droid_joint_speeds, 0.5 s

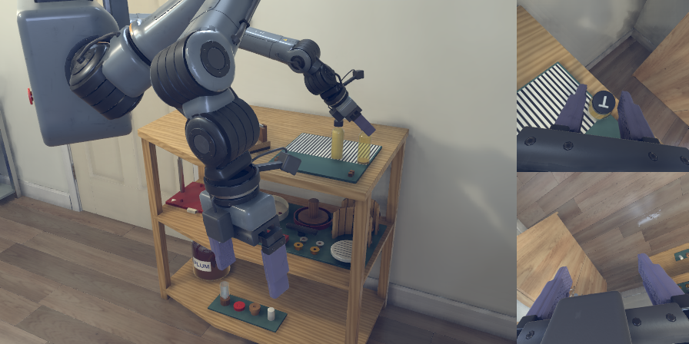R joints 131 19 84 122 66 21 -81, 151 -621 233, 13 -4 -99, -37 92 -9, 94. L joints 90 6 -109 55 -39 -15 -55, 769 14 123, 67 -16 -72, -23 -97 0, 44. Torso joints 512. Base. Camera -55 -1152 659, 34 83 -44, 92 -39 -2

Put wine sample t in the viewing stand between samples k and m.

[0.00, 0.00, 0.00, 0.00, 0.00, 0.00, 0.00, 0.00, 0.00, 0.00, 0.00, 0.00, 0.00, 0.00, 0.00, 1.00, 0.000, 0.000, 0.000, 0.000]
